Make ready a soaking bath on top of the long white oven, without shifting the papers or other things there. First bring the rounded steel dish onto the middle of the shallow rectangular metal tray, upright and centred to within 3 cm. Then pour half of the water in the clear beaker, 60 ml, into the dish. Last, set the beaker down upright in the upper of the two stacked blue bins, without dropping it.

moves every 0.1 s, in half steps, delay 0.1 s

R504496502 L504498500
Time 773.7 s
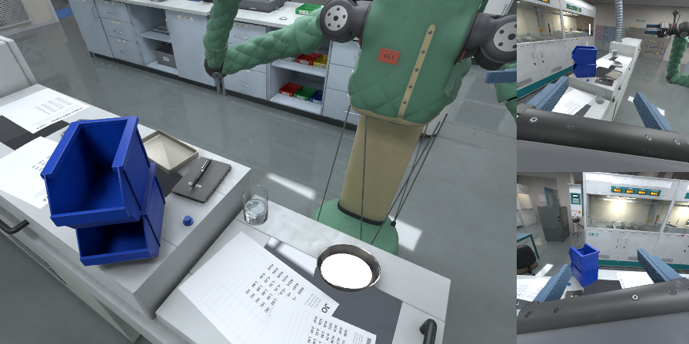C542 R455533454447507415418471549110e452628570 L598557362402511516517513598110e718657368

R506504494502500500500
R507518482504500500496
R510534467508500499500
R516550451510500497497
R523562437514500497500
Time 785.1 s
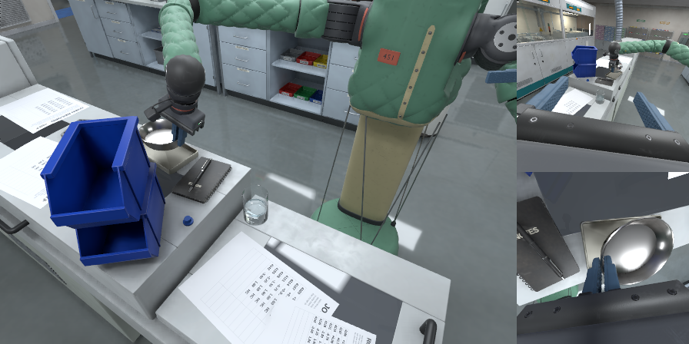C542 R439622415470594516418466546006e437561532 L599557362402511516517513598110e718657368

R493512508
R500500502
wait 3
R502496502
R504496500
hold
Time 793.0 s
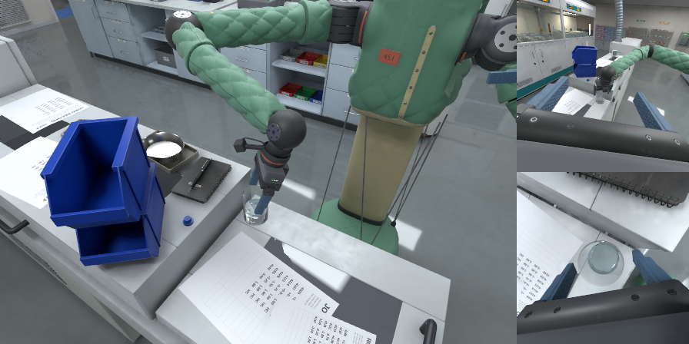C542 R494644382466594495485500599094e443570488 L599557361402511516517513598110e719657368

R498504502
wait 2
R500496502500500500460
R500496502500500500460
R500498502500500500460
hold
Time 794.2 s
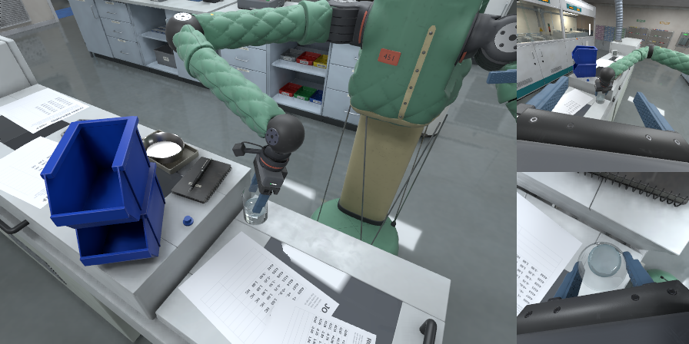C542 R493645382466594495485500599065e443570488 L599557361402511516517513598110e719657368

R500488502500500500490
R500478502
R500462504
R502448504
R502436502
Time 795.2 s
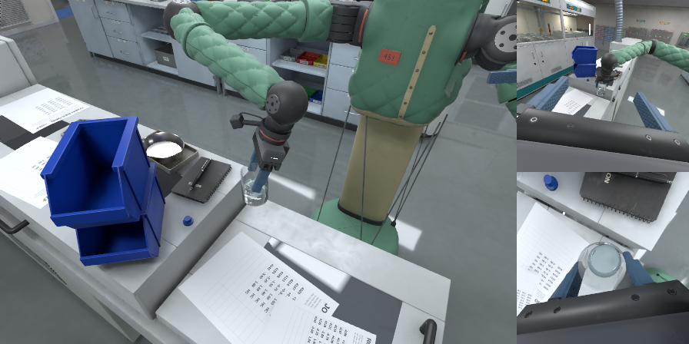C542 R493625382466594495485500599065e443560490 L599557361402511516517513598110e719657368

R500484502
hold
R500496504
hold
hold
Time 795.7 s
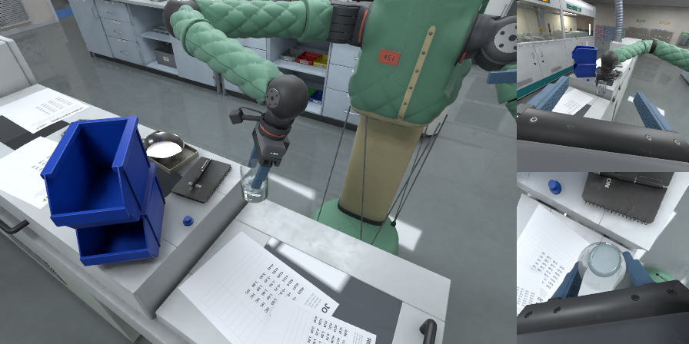C542 R493623381466594495485500599065e443560490 L599557361402511516517513598110e719657368

hold
R496484506500502500500
R491470511
R483452517500504500500
R474438524500506500500
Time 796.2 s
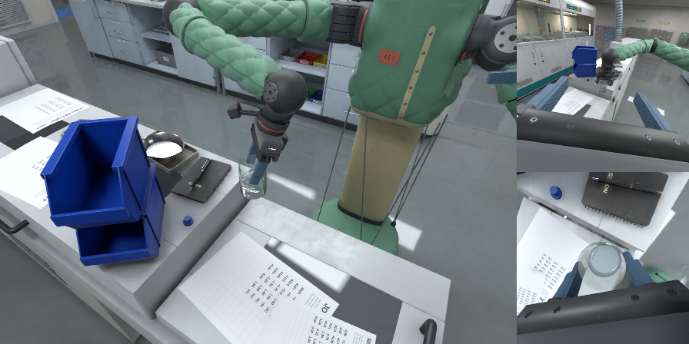C542 R491618383466594496487500599065e443558493 L599557361402511516517513598110e719657368

R461432537498508500500
R444436550498508502500e488482557
R429452563500508500500e487488569
R421470570500508500500e484504581
R414486572500510500500e486514581
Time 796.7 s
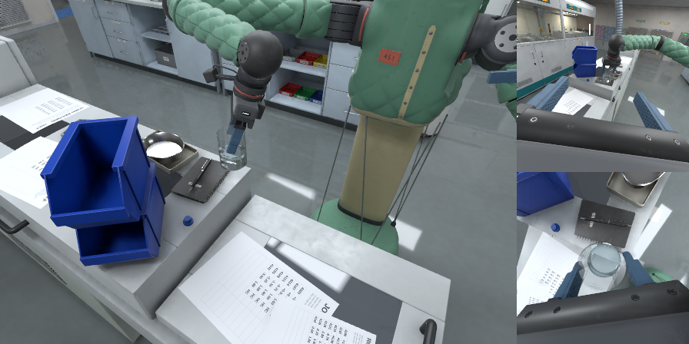C542 R476604396466594498494500600065e439554512 L599557362402511516517513598110e719657368

R412496572500510500500e488516583
R414500572500508500500e492516582
R419500570500508500500
R427500565500506494500
R436504555501506488500
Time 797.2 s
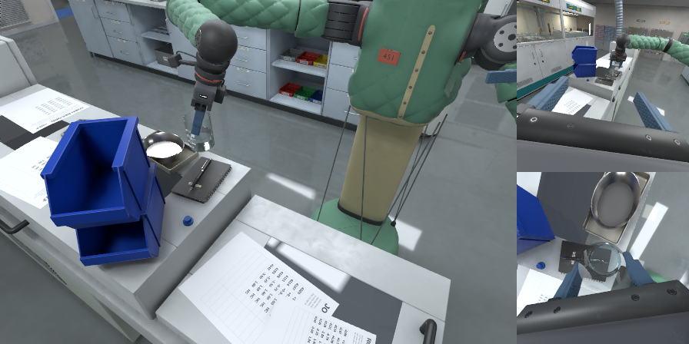C542 R453605415468595500501500600065e437559536 L599557362402511516517513598110e719657368

R455506539500504478500
R472506526498500468500
R478506520499500462500
R480506521499500462500
R483506517499500462500
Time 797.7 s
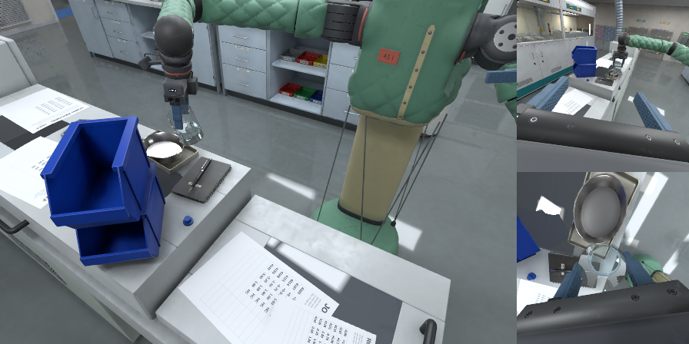C542 R444608422496600500503500600065e437564548 L598557362402511516517513598110e718657368

R487506515499500464500e500510504
R493506508499500464500e498510494
R498506502499500462500e497512486
R500508500499500464500
R500508500498500468500
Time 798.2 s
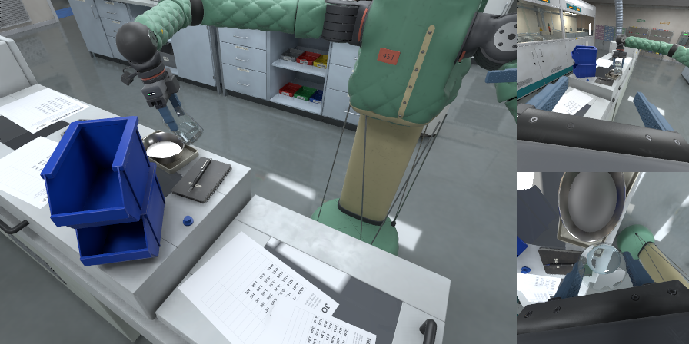C542 R441611424531595499503500600065e437567551 L598557362402511516517513598110e719657369

R500506502500500474500
R500502502499500480500
R500502502499500486500
R502500500499500492500
R504496500
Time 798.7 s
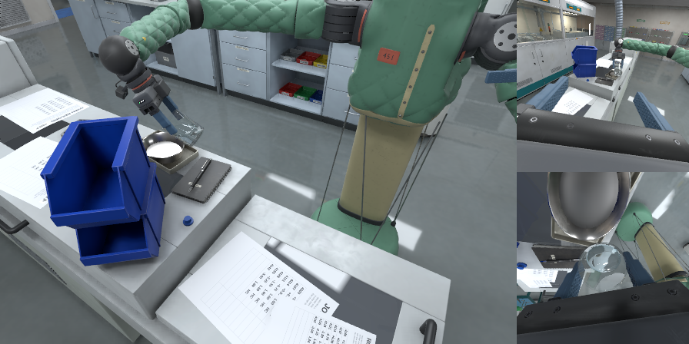C542 R440613424546589498503500600065e437570550 L598557362402511516517513598110e719657369

hold
hold
hold
hold
hold
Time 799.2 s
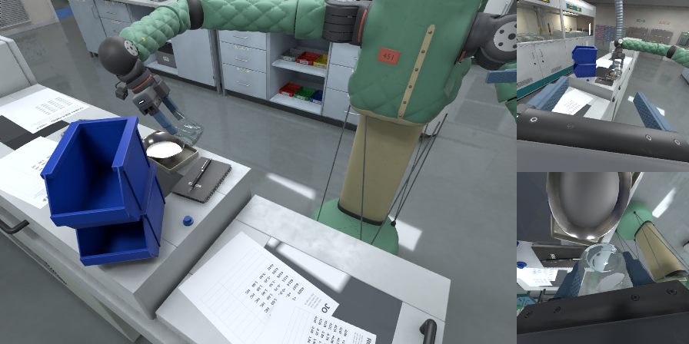C542 R440613424547589498503501600065e437570550 L598557362402511516517513598110e719657369

R506494500
hold
R506494498
R504496500500500498500
hold
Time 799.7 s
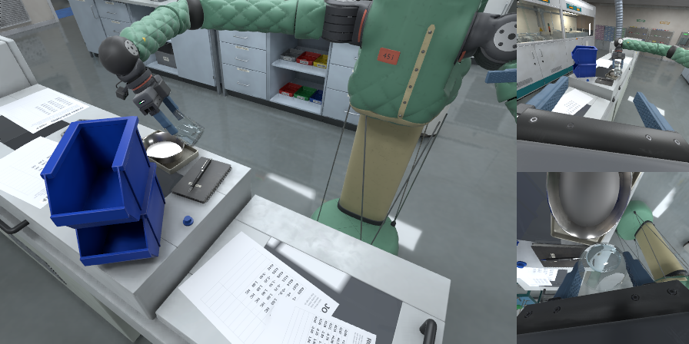C542 R441613424547588498503500600065e437570550 L599557362402511516517513598110e719657369

hold
hold
R502498500501500492500
R500504500501498482500
R498508500500498476500
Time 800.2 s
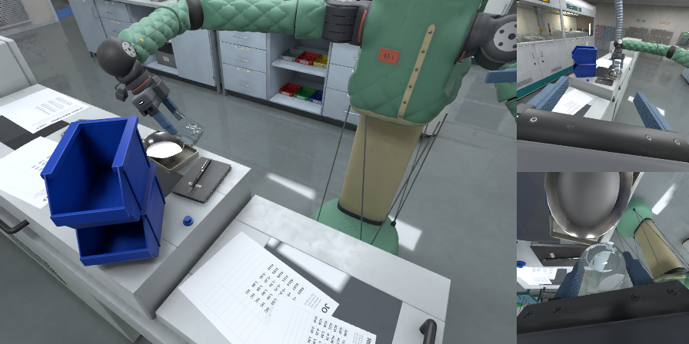C542 R441614424552585499503500600065e437571549 L599557362402511516517513598110e719657369

R498508500500500476500
R500504502500502478500
R502502502500500478500
R502500502499500480500
R502502500499500482500
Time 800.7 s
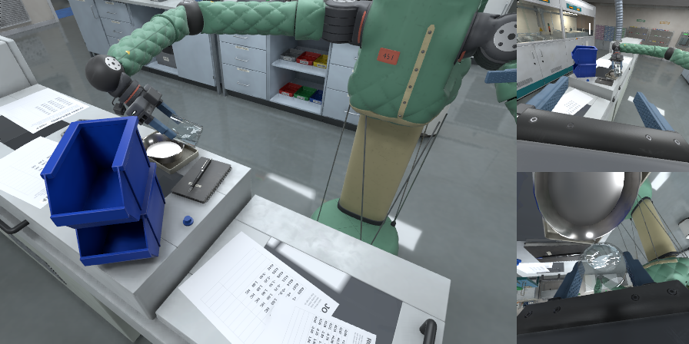C542 R440616424569572499503499600065e437574547 L598557362402511516517513598110e719657369

R500504500499500484500
R500502502499500484500
R502502502499500486500e497506480
R502500500499500488500
R502498500499500488500
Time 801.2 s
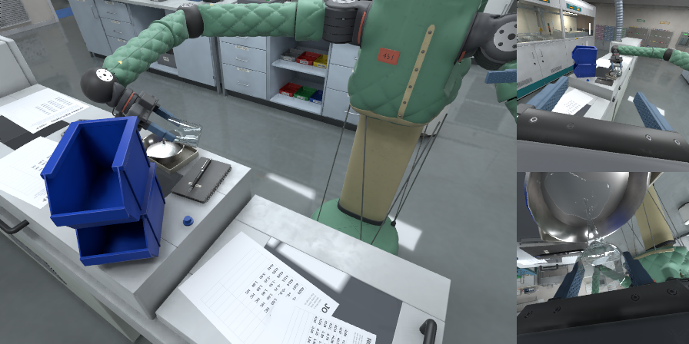C542 R439618424578562498503500600065e437576546 L598557362402511516517513598110e719657369

R502498502501500490500
R502496502500500494500
R504496500500500496500
hold
hold
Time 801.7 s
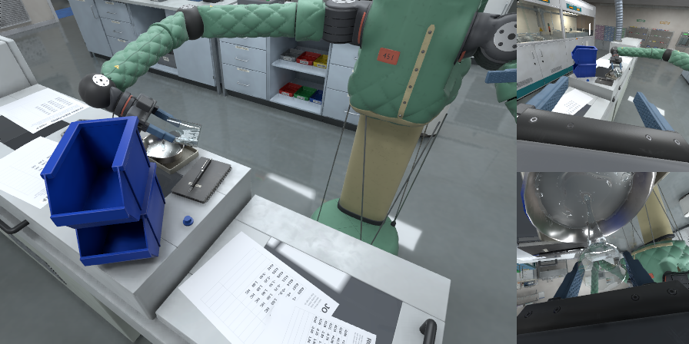C542 R439618424582558498503500600065e437577545 L598557362402511516517513598110e719657369

hold
hold
hold
hold
hold
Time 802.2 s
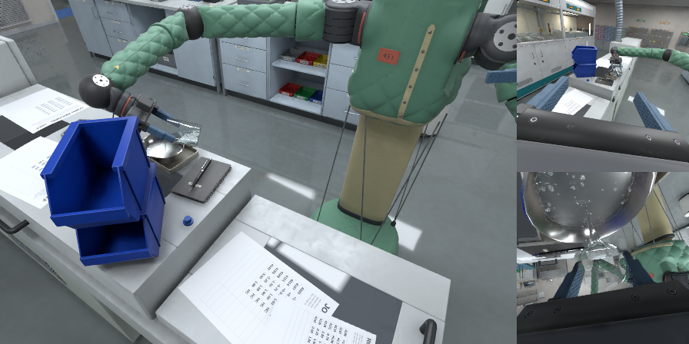C542 R439618424582558498503500600065e437577545 L598557362402511516517513598110e719657369

hold
hold
hold
R504494500500500506500
R506492500499500514500
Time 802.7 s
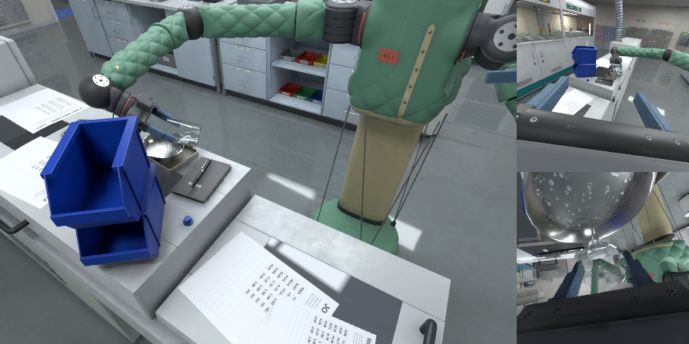C542 R439618424581559498503500600065e437577545 L598557362402511516517513598110e719657369

R508486501500500524500
R508480501501500534500
R508480501501500538500
R506480502501500536500
R506480502501500536500
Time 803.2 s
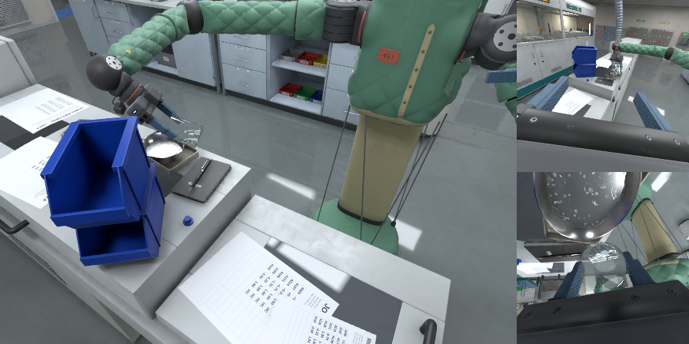C542 R440615424560580499503500600065e437572548 L599557362402511516517513598110e719657369

R508478501499500536500
R510478501499500536500
R510478501501500536500e501476492
R510480501501500536500
R510480499501500538500
